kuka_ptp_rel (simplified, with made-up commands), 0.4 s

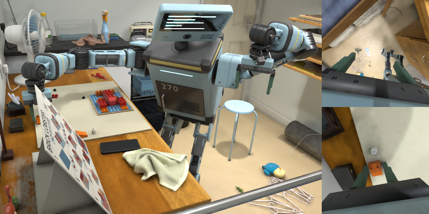R joints 126 42 -92 51 -88 95 -40, 641 -434 28, 0 0 -100, -76 65 0, 42. L joints 37 121 22 116 131 -100 34, 333 384 227, 0 0 -100, 0 -100 0, 110. Torso joints 379. Base. Camera 1498 500 645, -83 -36 -42, -41 91 5

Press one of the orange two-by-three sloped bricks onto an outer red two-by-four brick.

R: PTP_REL {A1 -0.03, A2 -0.02, A3 -0.01, A4 -0.04, A5 -0.01, A6 -0.02, A7 -0.05}
R: GRIP(0.0)
L: PTP_REL {A1 -0.03, A2 0.05, A3 0.03, A4 0.00, A5 0.03, A6 0.03, A7 0.01}
